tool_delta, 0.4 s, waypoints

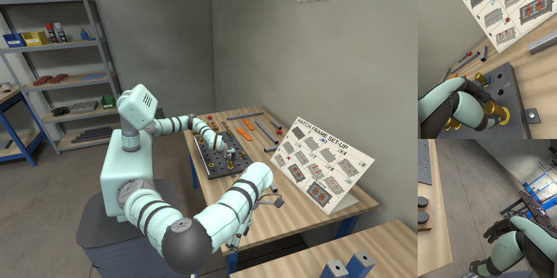R 63 592 345, 0 100 0, -64 0 -76, 45, tips 12 10 104, 18 68 105, 3 68 106. L 84 724 876, 2 100 0, -71 2 -71, 17, tips 14 -23 105, 18 -53 106, 3 -53 105. Base. Camera 762, -3 54 84, 100 5 0

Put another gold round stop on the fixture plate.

R500500500500500500501t500499500i500500500m500501500 L499500511500500500485t501486496i499511496m500504499 B500500500
